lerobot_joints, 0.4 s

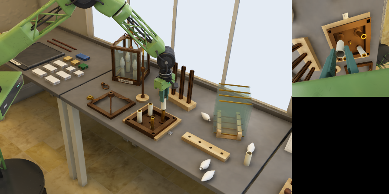R joints 2 50 86 0 43 40, 971 -24 143, 1 0 -100, -67 -75 -1, 24. Torso joints 678. Base. Camera 838 -1357 1029, 3 84 -54, 100 -2 2
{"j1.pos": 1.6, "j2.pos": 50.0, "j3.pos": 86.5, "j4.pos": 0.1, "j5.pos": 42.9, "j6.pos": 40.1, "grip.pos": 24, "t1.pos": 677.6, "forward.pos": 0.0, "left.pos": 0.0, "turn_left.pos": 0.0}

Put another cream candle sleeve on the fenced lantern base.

{"j1.pos": 1.6, "j2.pos": 50.4, "j3.pos": 86.5, "j4.pos": 0.1, "j5.pos": 42.5, "j6.pos": 40.0, "grip.pos": 20, "t1.pos": 677.6, "forward.pos": -0.1, "left.pos": 0.0, "turn_left.pos": 0.0}
